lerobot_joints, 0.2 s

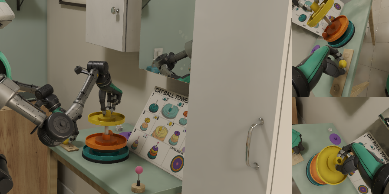R joints 55 15 -39 99 41 -87 8, 540 8 190, -1 1 -100, 76 66 0, 24, tips 15 26 124, 24 65 125, 6 64 125, -10 43 56, -22 42 51. L joints 24 62 -44 128 38 -55 26, 403 148 33, 0 0 -100, -84 54 0, 29, tips 15 -23 125, 23 -68 126, 6 -66 126, -10 -41 66, -22 -39 60. Torso joints 240. Base. Camera -13 -1717 696, 37 90 -24, 93 -37 5
{"right_j1.pos": 54.6, "right_j2.pos": 14.8, "right_j3.pos": -38.9, "right_j4.pos": 98.7, "right_j5.pos": 40.7, "right_j6.pos": -87.1, "right_j7.pos": 8.0, "right_grip.pos": 25, "right_thumb_x.pos": 15.2, "right_thumb_y.pos": 25.9, "right_thumb_z.pos": 124.2, "right_index_x.pos": 23.8, "right_index_y.pos": 64.9, "right_index_z.pos": 125.2, "right_middle_x.pos": 6.2, "right_middle_y.pos": 64.0, "right_middle_z.pos": 125.1, "right_ring_x.pos": -10.5, "right_ring_y.pos": 43.4, "right_ring_z.pos": 55.6, "right_little_x.pos": -22.2, "right_little_y.pos": 41.7, "right_little_z.pos": 50.6, "left_j1.pos": 23.6, "left_j2.pos": 61.6, "left_j3.pos": -44.3, "left_j4.pos": 128.5, "left_j5.pos": 37.8, "left_j6.pos": -54.6, "left_j7.pos": 26.0, "left_grip.pos": 30, "left_thumb_x.pos": 14.8, "left_thumb_y.pos": -23.4, "left_thumb_z.pos": 124.7, "left_index_x.pos": 23.4, "left_index_y.pos": -68.2, "left_index_z.pos": 125.7, "left_middle_x.pos": 6.4, "left_middle_y.pos": -66.4, "left_middle_z.pos": 126.0, "left_ring_x.pos": -9.9, "left_ring_y.pos": -40.8, "left_ring_z.pos": 65.8, "left_little_x.pos": -21.6, "left_little_y.pos": -39.4, "left_little_z.pos": 59.5, "t1.pos": 240.4, "forward.pos": 0.0, "left.pos": 0.0, "turn_left.pos": 0.0}

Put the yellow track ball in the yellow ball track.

{"right_j1.pos": 52.0, "right_j2.pos": 15.6, "right_j3.pos": -39.7, "right_j4.pos": 98.4, "right_j5.pos": 39.4, "right_j6.pos": -84.1, "right_j7.pos": 7.2, "right_grip.pos": 9, "right_thumb_x.pos": 16.7, "right_thumb_y.pos": 42.5, "right_thumb_z.pos": 120.0, "right_index_x.pos": 23.0, "right_index_y.pos": 56.4, "right_index_z.pos": 123.2, "right_middle_x.pos": 6.0, "right_middle_y.pos": 56.5, "right_middle_z.pos": 122.7, "right_ring_x.pos": -10.7, "right_ring_y.pos": 43.7, "right_ring_z.pos": 55.4, "right_little_x.pos": -21.7, "right_little_y.pos": 41.8, "right_little_z.pos": 51.0, "left_j1.pos": 23.4, "left_j2.pos": 61.4, "left_j3.pos": -44.5, "left_j4.pos": 128.2, "left_j5.pos": 37.4, "left_j6.pos": -54.3, "left_j7.pos": 26.0, "left_grip.pos": 13, "left_thumb_x.pos": 14.8, "left_thumb_y.pos": -28.3, "left_thumb_z.pos": 124.3, "left_index_x.pos": 23.4, "left_index_y.pos": -65.3, "left_index_z.pos": 125.6, "left_middle_x.pos": 6.4, "left_middle_y.pos": -63.0, "left_middle_z.pos": 125.1, "left_ring_x.pos": -9.9, "left_ring_y.pos": -40.7, "left_ring_z.pos": 65.5, "left_little_x.pos": -21.5, "left_little_y.pos": -39.5, "left_little_z.pos": 59.3, "t1.pos": 240.4, "forward.pos": -0.1, "left.pos": -0.3, "turn_left.pos": 0.0}
